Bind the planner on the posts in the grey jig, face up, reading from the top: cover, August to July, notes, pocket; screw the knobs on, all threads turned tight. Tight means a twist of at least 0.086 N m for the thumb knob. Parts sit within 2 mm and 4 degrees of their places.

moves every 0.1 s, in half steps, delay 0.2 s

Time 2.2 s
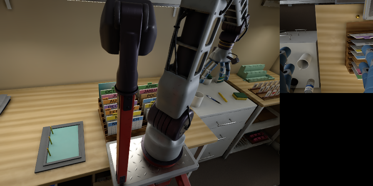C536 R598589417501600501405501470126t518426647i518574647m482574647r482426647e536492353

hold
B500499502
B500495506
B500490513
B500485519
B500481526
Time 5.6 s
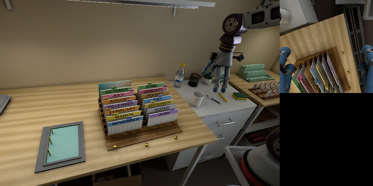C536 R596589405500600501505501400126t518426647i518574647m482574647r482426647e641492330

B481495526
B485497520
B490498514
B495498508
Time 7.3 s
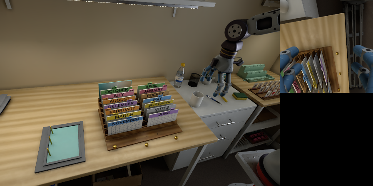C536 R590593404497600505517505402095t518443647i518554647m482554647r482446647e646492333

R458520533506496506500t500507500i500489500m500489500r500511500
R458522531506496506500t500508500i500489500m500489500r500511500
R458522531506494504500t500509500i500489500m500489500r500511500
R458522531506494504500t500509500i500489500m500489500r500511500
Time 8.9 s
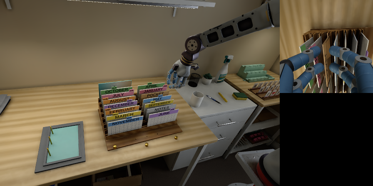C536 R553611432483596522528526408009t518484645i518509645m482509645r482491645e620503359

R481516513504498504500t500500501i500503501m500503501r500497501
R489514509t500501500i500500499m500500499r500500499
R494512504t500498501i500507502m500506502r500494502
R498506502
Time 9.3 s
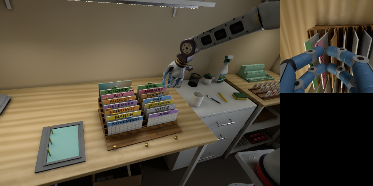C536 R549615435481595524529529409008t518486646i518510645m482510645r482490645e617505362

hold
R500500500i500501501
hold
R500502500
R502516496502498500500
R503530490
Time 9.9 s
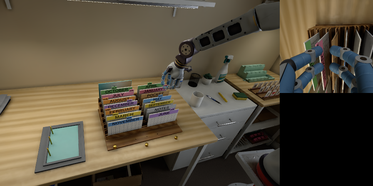C536 R549616435481595524529529409012t518486646i518514647m482513646r482487646e616505363

R501534492
R502530494
R502526498
R502520500t500501500i500498500m500499500r500501500
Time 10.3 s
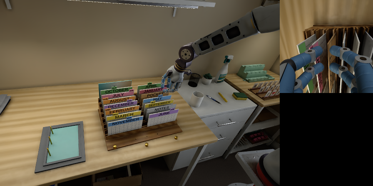C536 R549622434481595525529530409012t518486646i518514647m482513646r482487646e614507364

R500514500t500504500i500494500m500496500r500504500
Rt500504500
Rt500504500i500494500m500496500r500504500
Rt500504500i500494499m500495500r500505500
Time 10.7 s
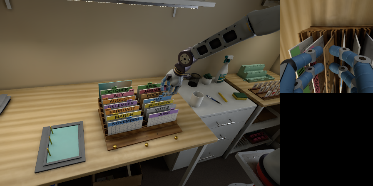C536 R549625434481595525529530409005t518489646i518510647m482511646r482489646e613508365

Rt500504500i500499499
Rt500499500m500495500r500500499
Rt500511495i500481491m500484492r500517492
Rt500522487i500466479m500469480r500532480
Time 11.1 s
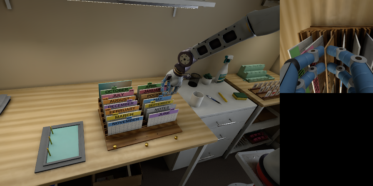C536 R549625434481595525529530409002t518491647i518508647m482507647r482491647e613507365

Rt500531480i500459469m500460468r500542468
R500498500t500530480m500462470
R500490500i500461471
R500478502r500540469
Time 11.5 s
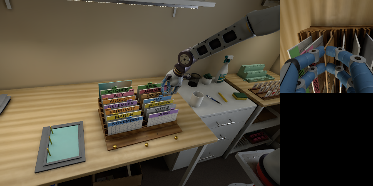C536 R549625434481595524529529409000t518493646i518505645m482505645r482493646e613508365

R500460502
R500442502500502502500
R498428502498504504500
R496418502496508504500
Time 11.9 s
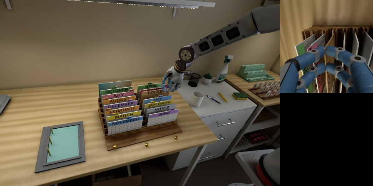C536 R549617434480595525529530409000t518493646i518505645m482505645r482493646e616505362

R488402501489516513500
R474392496479526521500
R445408480470532528500
R417436457464534532500
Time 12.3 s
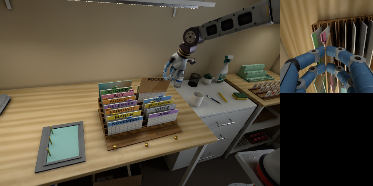C536 R545593433472594518511521403000t518493646i518505645m482505645r482493645e622501357

R400474443462532531500
R395502433464528526500
R395522429463524522500
R399530427465522522500
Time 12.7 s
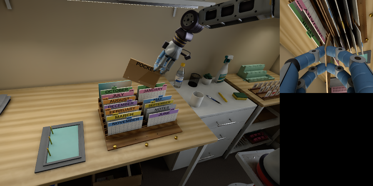C536 R523589419455589501487494401000t518493646i518505645m482505645r482493645e618503358

R399540427465524520500
R403546424463524520500
R403550424463522520500
R405548424465522518500
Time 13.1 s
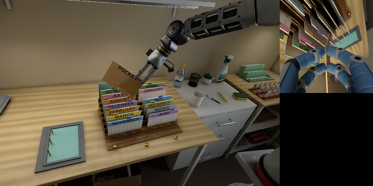C536 R501597403441580487473465410000t518493646i518505645m482505645r482493645e608508359

R405550424465524516500
R405548424465524516500
R405550424465524516500
R407552424465524516500
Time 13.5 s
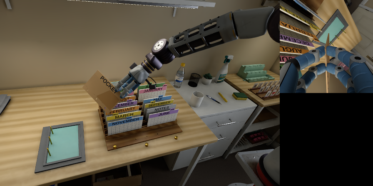C536 R482605388431569479466443425000t518493645i518505646m482505645r482493645e596515359

R407556424465526516500
R407558424465526516500
R409564428463524516500
R413574434463526518500
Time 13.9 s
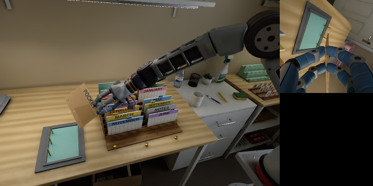C536 R461615372419554476462422450000t518493645i518505646m482505645r482493645e582525356

R422582443463526518500
R435586452463522518500
R454576471471518518500
R473558484481512513500
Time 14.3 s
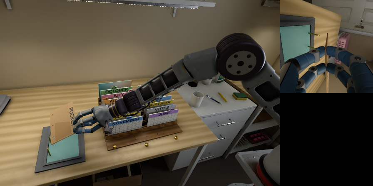C536 R444630359409536478467407481000t518493645i518505646m482505645r482493645e566542352

R489532493490506507500
hold
hold
hold
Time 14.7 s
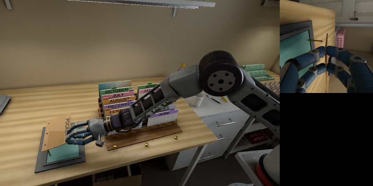C536 R440637357406529481473404492000t518494645i518506646m482505645r482493645e561551351

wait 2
R500502498
hold
Ri500461471m500462470r500539471
hold
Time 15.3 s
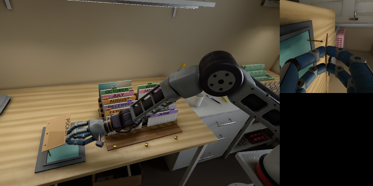C536 R440638357406529481472404492000t518494645i518506646m482505645r482493645e561551351

hold
R506506498500500502500
R510512497500498504500
R506514498
R502514500
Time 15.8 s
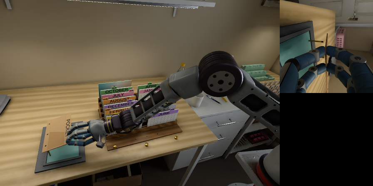C536 R441639356406527480474404491000t518494645i518506646m482505645r482493645e560551351

R500514500
R500514500
R500514500
R500516500
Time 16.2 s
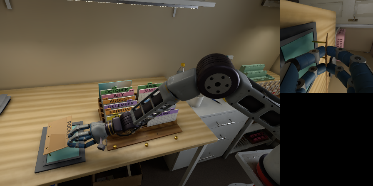C536 R441642357406527480474404491000t518494645i518506646m482505645r482493645e559554352

R500516500
R500516500
R500508500
hold
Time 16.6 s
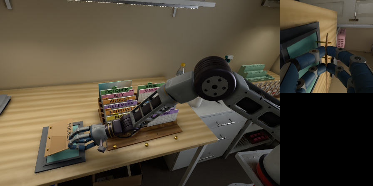C536 R441646357406527480474404491000t518494645i518506646m482505645r482493645e558556352

hold
R500500500
R500504500
R500522500
R500538500t500522486i500469480m500469479r500531480
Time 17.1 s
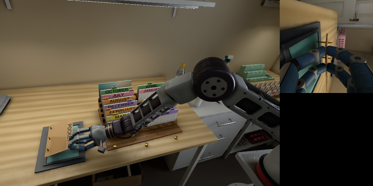C536 R441647357406527480474404491000t518494645i518506646m482505645r482493645e558557352

R500532500t500508496i500488495m500488494r500512495
Rt500499500i500500501m500500501r500501500
Ri500500499m500500499r500499500
Ri500500499m500500499
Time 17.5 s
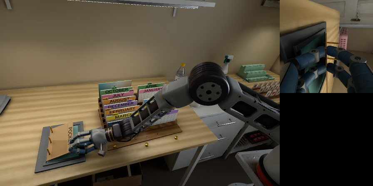C536 R441652357406527480474404491000t518492646i518507647m482507646r482493646e557561353

Rt500500499i500500499r500500499
Rt500498499i500502499m500502499r500498499
Rt500496499i500503499m500503499r500497499
Rt500497500r500497500
Rt500499500i500501500m500501500
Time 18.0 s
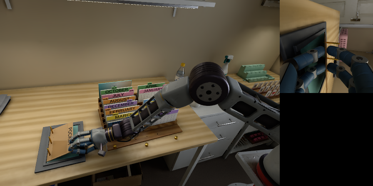C536 R441652357406527480474404491003t518490645i518509646m482509645r482490645e557561353

R502500500t500501500r500500501
R514498503t500501500r500501500
R530494506
R545486509
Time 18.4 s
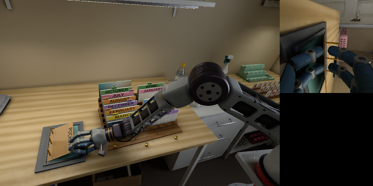C536 R442652357406527480474404491007t518488645i518511646m482510645r482488646e557560353

R553474511502498498500i500501500m500501500
R571456509509488491500t500499501i500503501m500503501r500499501
R589440506519478485500t500498501r500498501
R603436509527470478500t500498501
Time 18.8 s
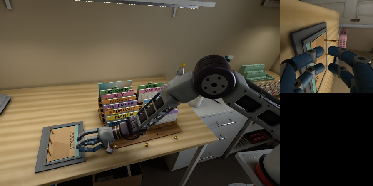C536 R452648358407529479473404489007t518489645i518511646m482511645r482488645e563549355

R609442513532462474500
R612446521536458474500i500501500
R612450529538458475500
R611456541541458477500
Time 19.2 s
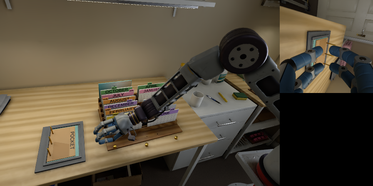C536 R475635360419548467464415462011t518487646i518513646m482513646r482487646e580527358

R608462551541458477500
R604468561543458479500
R601476569543458479500
R599482574543460479500
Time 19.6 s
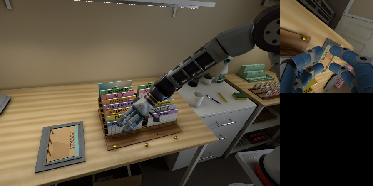C536 R499627369439571463469437429012t518486646i518514646m482513646r482487646e596514359

R597486576545460481500
R599486576545460481500
R597490578545460481500
R597492578545460481500
